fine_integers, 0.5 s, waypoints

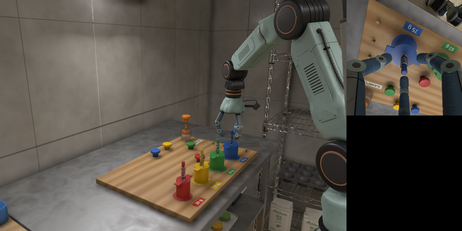R 395 -220 122, -1 0 -100, 0 100 0, 51, tips 0 -33 147, 29 17 147, -29 17 147. Base. Camera -92 721 477, 62 -74 -26, -76 -64 0
39460,-22035,12217,64,-31311,7,5077,0,-3325,14671,2883,1689,14687,-2899,1677,14662,0,0,0

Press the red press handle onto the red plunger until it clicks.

41995,-17284,17217,67,-31305,1,5127,0,-3378,14658,2925,1758,14670,-2905,1692,14656,14,58,3
